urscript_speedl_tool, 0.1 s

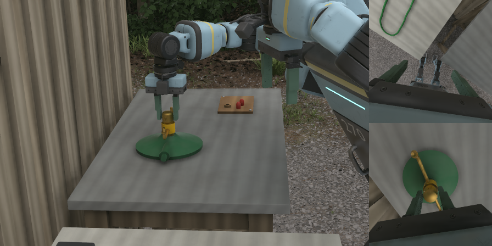R -74 592 1697, 0 100 0, 97 0 -24, 39. L 175 370 1192, 0 100 0, -27 0 96, 110. Base. Camera 693, -1 34 94, 100 4 0

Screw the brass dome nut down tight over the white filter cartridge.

speedl(in_tool([0.000, 0.000, 0.000, 0.01, 0.00, -1.93]), a=5) # right
rq_move(165) # right
speedl(in_tool([0.000, 0.000, 0.000, 0.00, 0.00, 0.00]), a=5) # left
rq_move(0) # left
set_base([0.000, 0.000, 0.00])
